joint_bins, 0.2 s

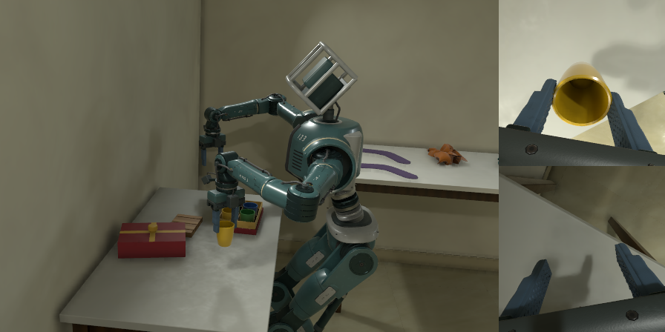R joints 112 65 -116 96 -82 83 -99, 459 -382 142, -1 -1 -100, -79 -61 1, 71. L joints 83 74 -77 124 92 -96 -2, 362 305 153, 0 0 -100, -79 -61 0, 55. Torso joints 322. Base. Camera 298 1765 829, 0 -95 -31, -100 -1 5

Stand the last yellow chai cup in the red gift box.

128 128 128 128 128 128 128 166 134 104 122 140 129 128 165 115 128 128 128 128
